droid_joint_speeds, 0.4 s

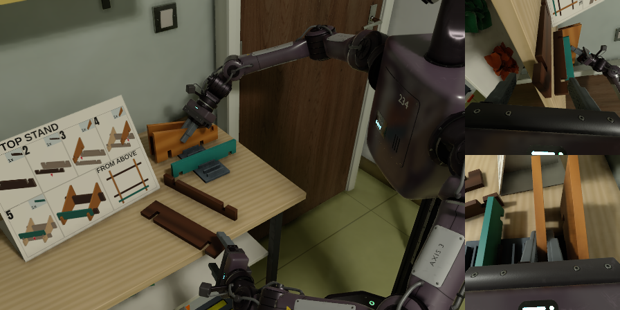R joints 23 74 -38 74 -35 19 -125, 573 -485 68, 64 35 -68, 48 -88 0, 12. L joints 40 35 -81 75 -5 31 -68, 511 -34 9, 25 -95 -20, -28 -27 92, 83. Torso joints 740. Base. Camera 587 757 904, -12 -80 -59, -99 14 0

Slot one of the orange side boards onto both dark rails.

[0.00, 0.00, 0.00, 0.00, 0.00, 0.00, 0.00, 1.00, -0.14, -0.20, 0.20, -0.40, -0.04, 0.51, 0.39, 0.56, 0.000, 0.000, 0.000, 0.000]
